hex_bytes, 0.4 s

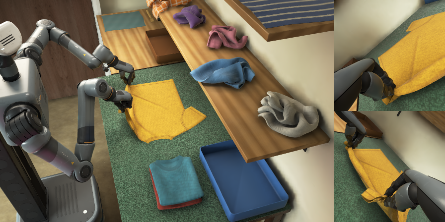R -216 957 1048, 2 100 2, 82 -3 57, 0, tips 15 41 124, 24 53 126, 6 45 64, -14 42 57. L -226 1013 1324, 2 100 0, -98 2 -21, 0, tips 14 -42 124, 24 -50 125, 6 -52 125, -13 -47 121. Base. Camera 1070, -1 68 73, 100 2 0

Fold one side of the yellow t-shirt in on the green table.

7239E374E7F27F5887FFF800800800800800800800800800800800800800800800800800800FFF800800800800800800800800800800800800800800800
